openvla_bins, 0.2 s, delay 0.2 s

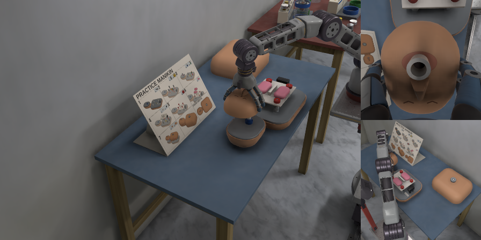R 274 -79 1652, 9 75 66, 83 31 -46, 126, tips 18 -79 143, 18 79 144, -18 79 143, -18 -80 143. Base. Camera 1108, -5 -80 -60

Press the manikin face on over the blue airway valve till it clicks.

129 138 127 128 128 128 255 128 128 128 128 128 128 128 128 128 128 128 128 128 128 128
